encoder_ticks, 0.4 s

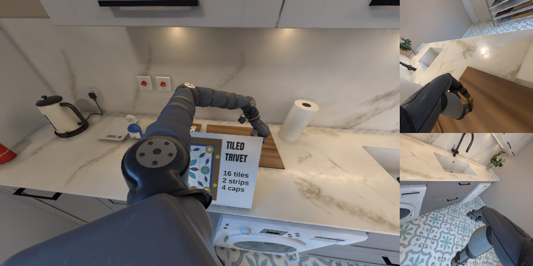R joints 13 63 27 121 69 -103 16, 425 -440 277, 0 0 -100, 100 0 0, 96, tips 15 -12 123, 21 106 124, 4 106 125, -13 107 122, -28 104 102. L joints 83 65 -101 72 128 -53 -69, 563 399 67, 0 0 -100, -51 86 0, 2, tips 15 -34 124, 17 -59 126, 7 -44 68, -10 -40 61, -21 -39 55. Torso joints 822. Base. Head 66 43. Camera 85 75 598, 30 67 -68, 91 -41 0
2197,2761,2353,3422,2827,880,2235,96,15,-12,123,21,106,124,4,106,125,-13,107,122,-28,104,102,2988,2784,898,2870,3510,1444,1262,2,15,-34,124,17,-59,126,7,-44,68,-10,-40,61,-21,-39,55,822,0,0,2048,2798,2538

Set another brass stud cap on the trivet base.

2196,2760,2354,3422,2827,880,2234,96,15,-12,123,21,106,124,4,106,125,-13,107,122,-28,104,102,2977,2941,897,2936,3523,1447,1238,0,16,-42,122,18,-51,123,7,-44,65,-10,-41,57,-21,-40,52,822,0,0,2048,2798,2538
